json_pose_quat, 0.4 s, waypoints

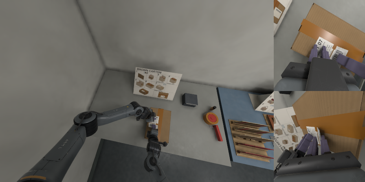R 327 -134 128, 68 -17 -71, -69 17 -70, 14. L 405 -146 122, 3 -50 -86, -100 -8 0, 17. Base. Head 0 63. Camera 223 0 977, 45 0 -89, 0 -100 0
{"right": {"position": [0.327, -0.134, 0.128], "rotation": [0.234, -0.570, 0.728, -0.300], "gripper": 0.014}, "left": {"position": [0.405, -0.146, 0.122], "rotation": [0.179, 0.708, -0.656, 0.189], "gripper": 0.017}, "base": [0.000, 0.000, 0.000], "head": [-0.001, 1.101]}

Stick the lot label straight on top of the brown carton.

{"right": {"position": [0.322, -0.132, 0.129], "rotation": [0.234, -0.571, 0.728, -0.300]}, "left": {"position": [0.405, -0.146, 0.116], "rotation": [0.177, 0.709, -0.656, 0.189], "gripper": 0.018}}
